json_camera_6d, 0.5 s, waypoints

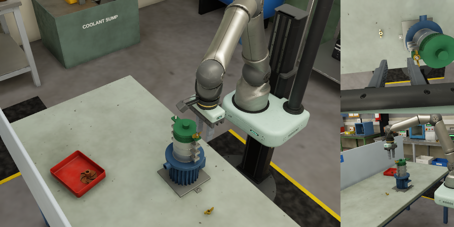R 106 60 1130, -1 75 66, -57 -55 61, 36. Base. Camera 1117, 1 -75 -66
{"arm": {"position": [0.106, 0.060, 1.130], "rotation": [-0.822, 0.374, -0.430, -0.570, -0.549, 0.611], "gripper": 0.036}, "base": [0.000, 0.000, 0.000]}

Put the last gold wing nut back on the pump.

{"arm": {"position": [0.136, 0.185, 1.144], "rotation": [-0.845, 0.350, -0.404, -0.535, -0.561, 0.632], "gripper": 0.036}, "base": [0.000, 0.000, 0.000]}
